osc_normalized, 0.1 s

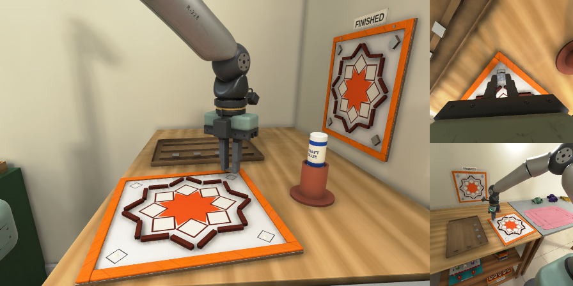R 552 281 814, 1 0 -100, 79 -61 1, 18. Base. Camera 492 -230 1024, 5 96 -29, 100 -5 -1

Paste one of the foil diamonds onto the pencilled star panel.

[-0.001, 0.002, -0.019, 0.007, 0.002, 0.007, 0.72, 0.000, 0.000, 0.000]
